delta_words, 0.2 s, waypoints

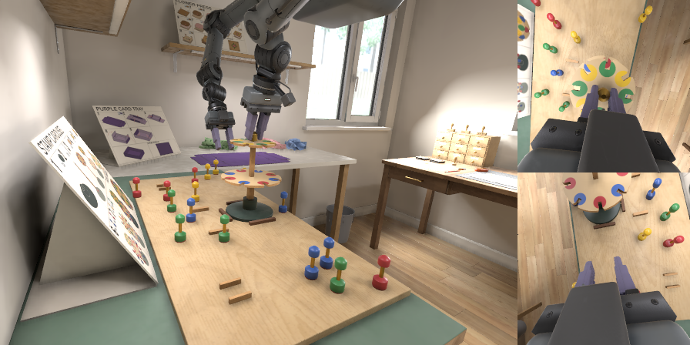R -109 160 955, 27 85 -46, -87 1 -50, 38. L -7 90 754, -17 94 28, 87 1 49, 22. Base. Camera 335, 2 25 97, 100 -6 0

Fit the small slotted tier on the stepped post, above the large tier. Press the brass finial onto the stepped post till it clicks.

R right 0 tipaway 0 L down 4 tipaway 1 close 22 B500501500
